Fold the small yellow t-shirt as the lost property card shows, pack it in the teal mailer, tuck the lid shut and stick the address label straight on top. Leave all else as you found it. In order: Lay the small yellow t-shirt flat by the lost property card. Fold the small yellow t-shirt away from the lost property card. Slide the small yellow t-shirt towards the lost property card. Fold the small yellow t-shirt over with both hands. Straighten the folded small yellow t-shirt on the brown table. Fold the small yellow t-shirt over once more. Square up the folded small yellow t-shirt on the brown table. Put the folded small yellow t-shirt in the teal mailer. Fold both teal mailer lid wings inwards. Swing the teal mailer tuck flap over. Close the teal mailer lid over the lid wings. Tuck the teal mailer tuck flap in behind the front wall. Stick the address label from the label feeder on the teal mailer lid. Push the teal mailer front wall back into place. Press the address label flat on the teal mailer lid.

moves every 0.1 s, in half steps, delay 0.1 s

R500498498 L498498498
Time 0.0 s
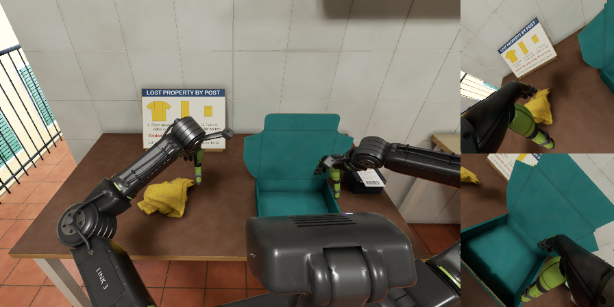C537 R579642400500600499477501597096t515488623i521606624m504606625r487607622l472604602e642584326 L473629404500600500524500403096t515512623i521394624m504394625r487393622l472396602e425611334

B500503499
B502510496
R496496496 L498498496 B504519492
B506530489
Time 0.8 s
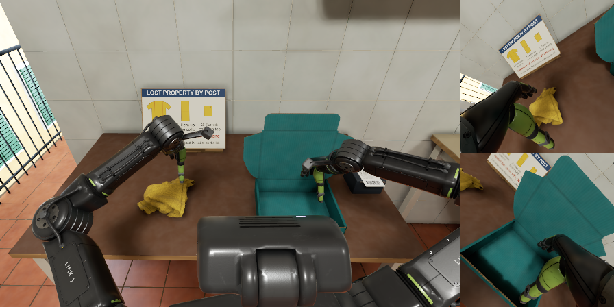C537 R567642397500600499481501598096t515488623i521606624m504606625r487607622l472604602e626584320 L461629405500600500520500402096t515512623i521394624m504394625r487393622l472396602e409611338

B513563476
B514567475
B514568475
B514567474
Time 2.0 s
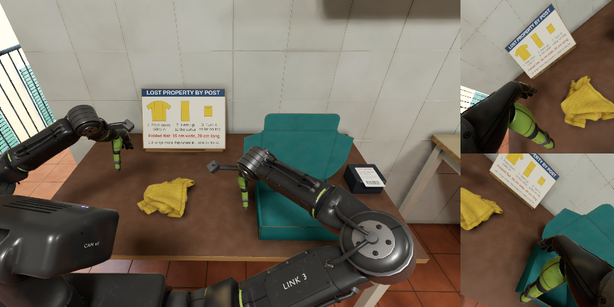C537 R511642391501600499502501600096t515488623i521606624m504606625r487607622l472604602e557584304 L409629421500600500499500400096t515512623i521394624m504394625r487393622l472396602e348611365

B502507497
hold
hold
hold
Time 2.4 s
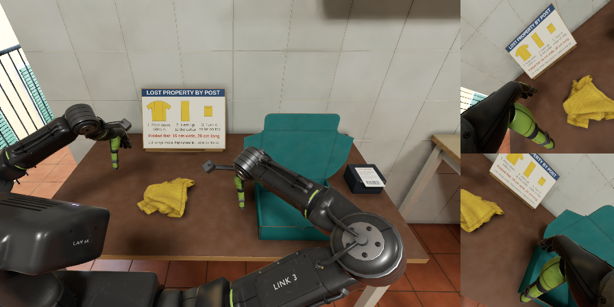C537 R510642391500600499502501600096t515488623i521606624m504606625r487607622l472604602e552585303 L409629421500600500499500400096t515512623i521394624m504394625r487393622l472396602e344611367

hold
hold
hold
hold
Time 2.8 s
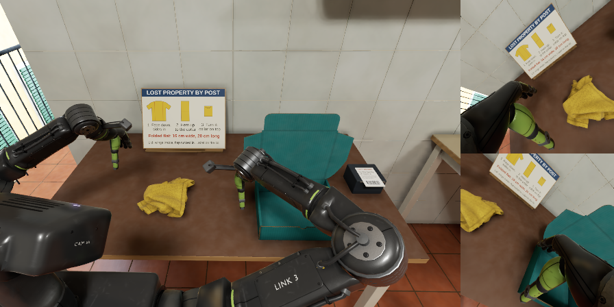C537 R510642391500600499502501600096t515488623i521606624m504606625r487607622l472604602e552584303 L409629421500600500499500400096t515512623i521394624m504394625r487393622l472396602e344611367

hold
L509512495t500497501i500502501m500501500r500502500l500501501
L523526491t500488503i500506502m500503501r500505500l500503502
L535542488t500496501i500502501m500501500
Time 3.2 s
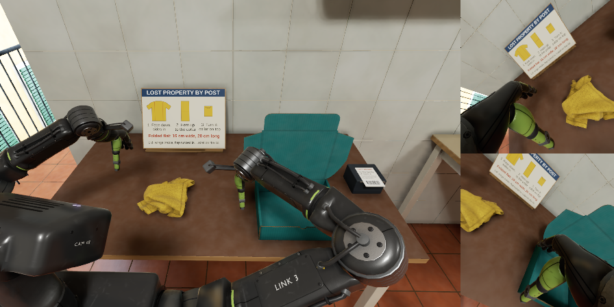C537 R510642391500600499502501600096t515488623i521606624m504606625r487607622l472604602e552584303 L410631421500600500499500400096t515511624i521395625m504394625r488394622l472396603e345611367

L543550485t500482503i500510502m500507500r500507500l500505503
L550558482t500500499i500502500m500503499r500504500l500503501
L554562480t500499499i500506499m500509500r500505500l500503502
L554562480t500504498m500505500r500505500
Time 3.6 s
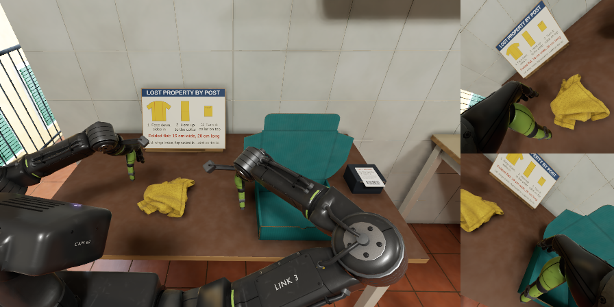C537 R510642391500600499502501600096t515488623i521606624m504606625r487607622l472604602e552584303 L420643418500600500499500400081t515499626i521406627m504400625r488401622l472402605e349616370

L554562480t500499499i500503498m500505500r500505500l500505503
L554564482t500496500m500505500r500505500l501506503e538524514
L554564482t500495500i500505500m500505500r500505500l501509503
L554562482t500495500i500505500m500505500r500505500l500505502
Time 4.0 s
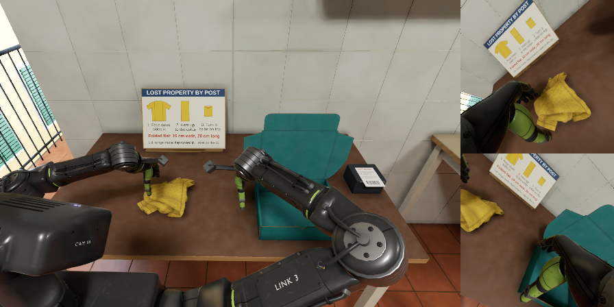C537 R510642391500600499502501600096t515488623i521606624m504606625r487607622l472604602e552584303 L433657414500600500499500400077t515499624i521408625m504407625r488408622l472407608e357622373

L554562480t500495500i500505500m500505500r500505500l500505501
L548556483t500495500i500505500m500505500r500505500l500504500
L541548485t500495500i500505500m500505500r500505500l500504500
L531536488t500496500i500505500m500505500r500505500l500503500
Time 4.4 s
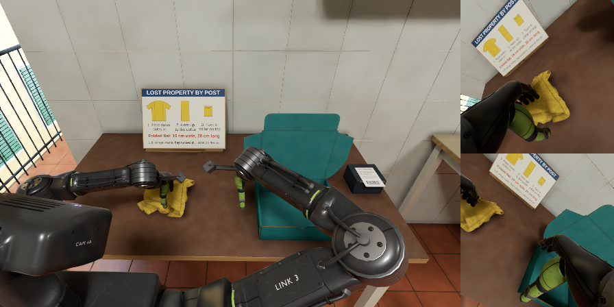C537 R510642391500600499502501600096t515488623i521606624m504606625r487607622l472604602e552584303 L444670411500600500498500400064t515493624i521415625m504413625r488414622l473414609e367628376

L523528491t500496500m500505500
L511514493t500490500i500505500m500503500l500501500
Lt501477497i500512499m500506499
L498496498t500495500i500503500m500502500
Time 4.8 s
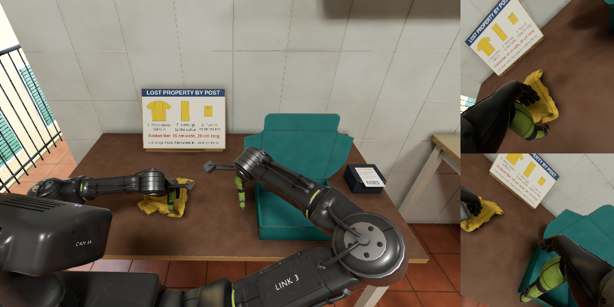C537 R510642391500600499502501600096t515488623i521606624m504606625r487607622l472604602e552584303 L449675409500600500498500400051t515485624i521420625m504418625r488418622l473416609e371632376

Lt499506500i500496500m500499500
Lt499513501m500498500
hold
hold
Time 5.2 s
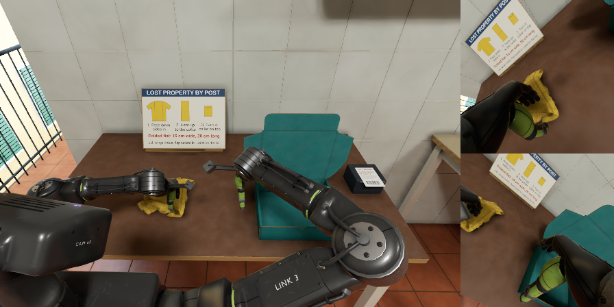C537 R510642391500600499502501600096t515488623i521606624m504606625r487607622l472604602e552584303 L449675409500600500498500400051t515485624i521420625m504419625r488418622l472416609e371632376

L498496498
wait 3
L496508498
L496520498e500504500
L496534498
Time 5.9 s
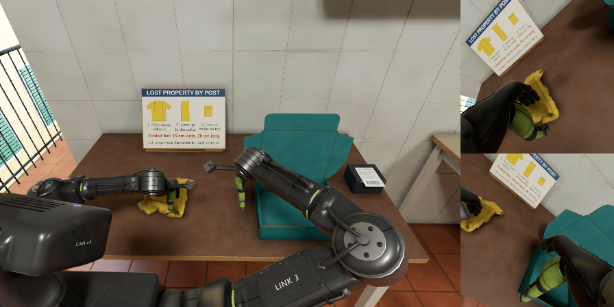C537 R510642391500600499502501600096t515488623i521606624m504606625r487607622l472604602e552584303 L448675409500600500498500400054t515488624i521419625m504419625r488418622l472416609e371632376

L496540498
L494536499
L496524498502498500500
L498510498
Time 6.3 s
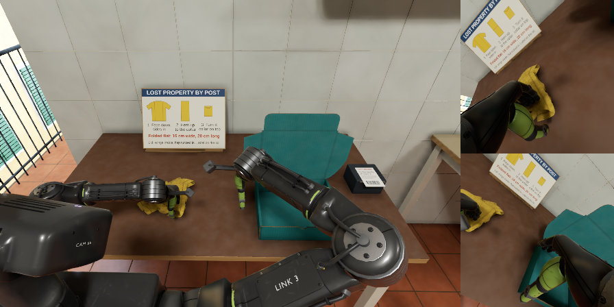C537 R510642391500600499502501600096t515488623i521606624m504606625r487607622l472604602e552585303 L448683410500600500498500400054t515488624i521419625m504419625r488418622l472416609e370636376

L500502498500500500500
hold
L498498498
hold
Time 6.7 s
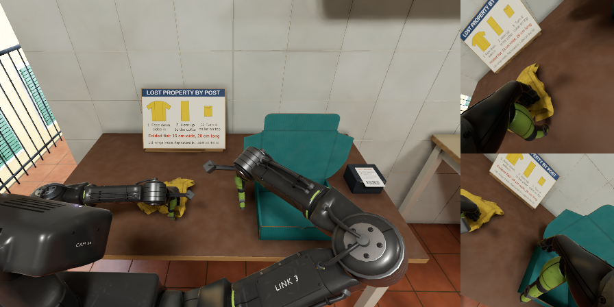C537 R510642391500600499502501600096t515488623i521606624m504606625r487607622l472604602e552585303 L448685410500600500499500400054t515488624i521419625m504419625r488418622l472416609e371637376

hold
L498502498
L498504498
L498506498
L498506498
